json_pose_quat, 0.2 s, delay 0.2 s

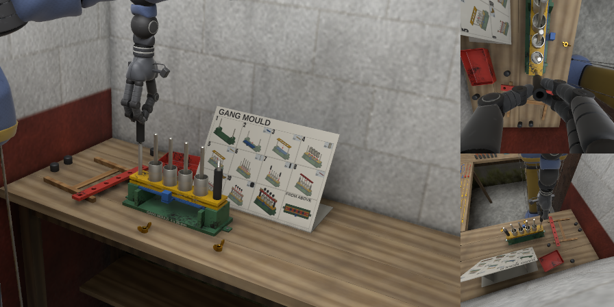R 625 -104 283, -5 0 -100, -99 -11 5, 10, tips 0 -17 175, 15 15 177, -15 16 177. Base. Camera -565 -1238 860, 76 52 -39, 58 -81 6
{"arm": {"position": [0.625, -0.104, 0.283], "rotation": [0.019, 0.746, -0.666, -0.019], "gripper": 0.010, "thumb": [0.000, -0.017, 0.175], "index": [0.015, 0.015, 0.177], "middle": [-0.015, 0.016, 0.177]}, "base": [0.000, 0.000, 0.000]}

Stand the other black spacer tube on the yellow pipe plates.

{"arm": {"position": [0.625, -0.104, 0.231], "gripper": 0.000, "thumb": [0.000, 0.004, 0.165], "index": [0.015, -0.001, 0.170], "middle": [-0.015, -0.001, 0.170]}}
